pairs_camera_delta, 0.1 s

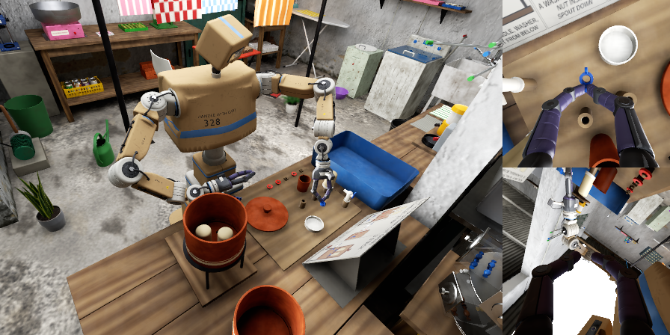R -4 24 1099, 90 -35 28, -36 -19 91, 15, tips 0 -17 146, 0 15 147. L 309 137 1174, 4 96 28, -96 12 -25, 0, tips 0 7 145, 0 -7 146. Base. Camera 907, 9 -75 -65

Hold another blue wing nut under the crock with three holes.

R: position x=+0 y=+0 z=+0 rotation rx=+0.0 ry=+0.0 rz=+0.1 grip=+1 thumb thumb_x=+0 thumb_y=+0 thumb_z=+0 index index_x=+0 index_y=-1 index_z=+0 | L: position x=-36 y=-38 z=-16 rotation rx=-1.1 ry=+11.8 rz=+5.7 thumb thumb_x=+0 thumb_y=-26 thumb_z=-16 index index_x=+0 index_y=+38 index_z=-28
